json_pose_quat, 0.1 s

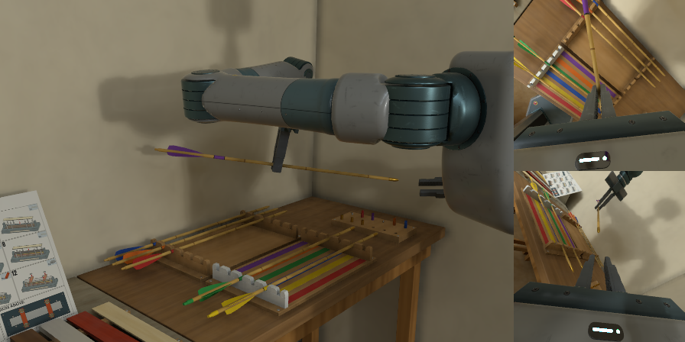R 561 -214 182, 53 84 -6, 63 -35 70, 24. L 651 213 262, 18 12 -98, 95 -28 14, 7. Base. Camera -620 803 581, 90 -38 -23, -39 -92 0
{"right": {"position": [0.561, -0.214, 0.182], "rotation": [0.082, -0.458, -0.564, -0.682], "gripper": 0.024}, "left": {"position": [0.651, 0.213, 0.262], "rotation": [0.008, 0.792, 0.601, 0.107], "gripper": 0.007}, "base": [0.000, 0.000, 0.000]}

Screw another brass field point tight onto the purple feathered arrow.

{"right": {"position": [0.541, -0.187, 0.219], "rotation": [-0.063, -0.203, -0.695, -0.686]}, "left": {"position": [0.625, 0.227, 0.217], "rotation": [-0.026, 0.788, 0.612, -0.062], "gripper": 0.000}}
